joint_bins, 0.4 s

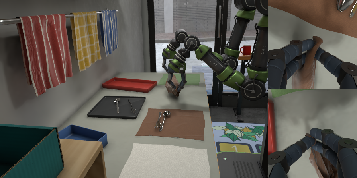R joints -13 8 121 -8 -90 -169, 524 -117 113, 0 0 -100, -100 0 0, 0, tips 0 -4 146, 12 5 148, -12 5 147. L joints -11 -1 133 -17 -94 -161, 457 191 111, 1 -1 -100, 97 25 0, 0, tips 0 6 145, 12 -6 147, -12 -6 147. Torso joints 549. Base. Camera 381 1334 515, 24 -91 -33, -97 -24 -6

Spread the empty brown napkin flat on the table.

124 124 134 125 126 131 1 128 128 128 128 128 128 128 128 128 120 130 125 123 127 134 1 128 128 128 128 128 128 128 128 128 128 128 128 128
